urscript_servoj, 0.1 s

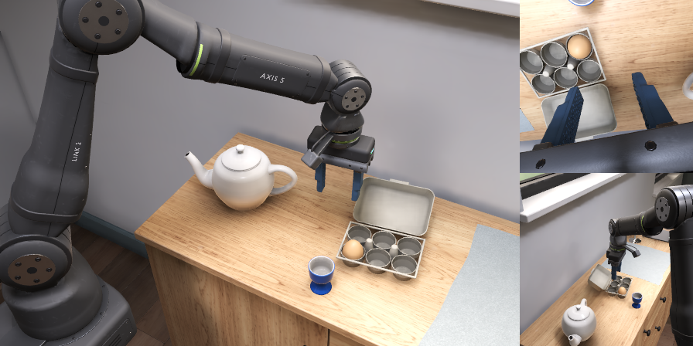R joints 41 32 84 1 64 -49, 429 -356 166, 0 1 -100, -13 99 1, 57. Camera -304 -677 883, 63 43 -65, 52 -85 -5
servoj([0.7190, 0.5581, 1.4685, 0.0092, 1.1176, -0.8518])
rq_move(122)

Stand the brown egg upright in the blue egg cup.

servoj([0.7781, 0.6194, 1.4547, -0.0030, 1.0647, -0.9316])
